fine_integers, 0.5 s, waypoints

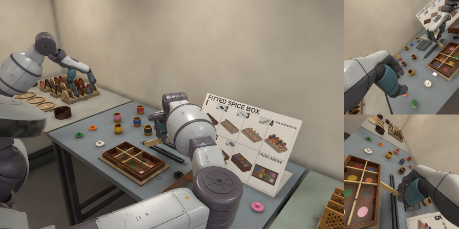R 745 311 900, 8 5 -100, 18 98 6, 0, tips 21 47 152, 34 67 154, 7 67 154. L 496 620 1066, 0 0 -100, -100 0 0, 36, tips 21 -30 153, 30 -86 155, 6 -86 154. Base. Camera 238 -608 1511, 47 77 -43, 86 -51 1
74541,31077,90020,2812,30480,880,0,2122,4728,15231,3367,6680,15419,749,6653,15416,49564,61984,106610,22206,-22215,10,3561,2144,-2987,15294,2961,-8573,15466,601,-8604,15426,0,0,0

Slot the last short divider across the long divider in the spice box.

65290,28583,88810,-4778,30089,1091,0,2456,7247,14205,3090,5420,14905,714,5319,14726,49569,61994,106605,22210,-22215,-3,3562,2110,-2962,15301,2957,-8597,15470,602,-8612,15422,-14,0,-3
